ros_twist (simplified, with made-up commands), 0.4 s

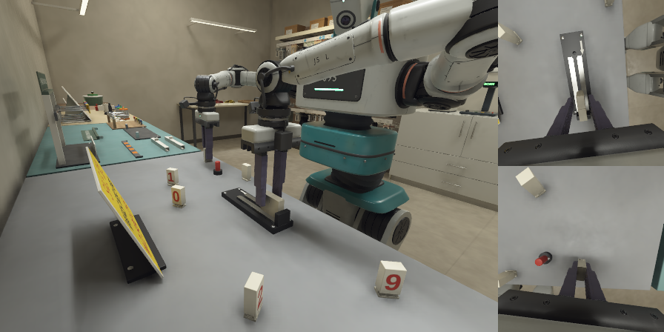R 374 -351 44, 0 0 -100, -5 -100 0, 17. L 414 86 59, 0 0 -100, -100 -5 0, 38. Base. Camera 729 479 303, -52 -79 -32, -84 54 2

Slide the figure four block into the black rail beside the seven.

right_twist: {linear: {x: 0.019, y: 0.116, z: 0.132}, angular: {x: 0.00, y: -0.01, z: -0.88}}
right_gripper: {position: 0.000}
left_twist: {linear: {x: -0.008, y: 0.138, z: 0.101}, angular: {x: 0.01, y: 0.00, z: 0.29}}
left_gripper: {position: 0.041}
cmd_vel: {linear: {x: 0.000, y: 0.000}, angular: {z: 0.000}}
